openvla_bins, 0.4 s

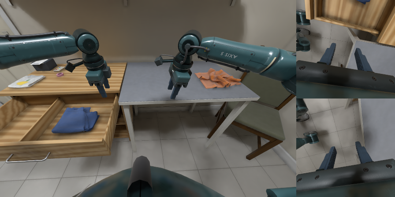R 107 -31 474, -11 68 73, -6 -74 68, 51. L -196 -38 481, 0 68 74, -5 -73 68, 50. Base. Head -3 41. Camera 604, 0 -75 -66

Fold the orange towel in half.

128 128 128 128 128 128 118 128 128 128 128 128 128 117 144 96 128 128 128
